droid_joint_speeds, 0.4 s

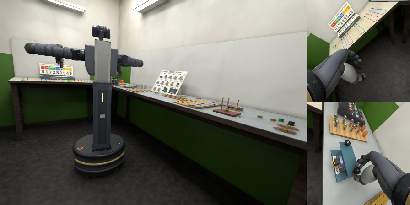R joints 90 55 -95 109 51 -78 83, 575 -274 931, 1 0 -100, 92 -40 1, 26, tips 15 25 125, 23 68 125, 6 66 125, -10 42 56, -22 42 51. L joints 105 90 -91 125 73 -75 45, 451 393 1027, 0 0 -100, -99 -14 0, 42, tips 15 -18 125, 24 -75 125, 6 -76 125, -10 -40 66, -21 -39 59. Torso joints 652. Base. Camera -1510 121 1025, 89 -42 -19, -41 -91 8

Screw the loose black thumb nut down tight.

[0.07, 0.32, -0.10, -0.21, 0.93, 1.13, -2.25, 0.72, 0.000, 0.000, 0.000, 0.000, 0.000, 0.000, 0.000, 0.005, 0.000, 0.000, -0.001, 0.008, -0.001, -0.003, 0.008, 0.00, 0.00, 0.00, 0.00, 0.00, 0.00, 0.00, 0.56, 0.000, 0.000, 0.000, 0.000, 0.000, 0.000, 0.000, 0.000, 0.000, 0.000, 0.000, 0.000, 0.000, 0.000, 0.000, 0.000, 0.000, 0.000, 0.000]
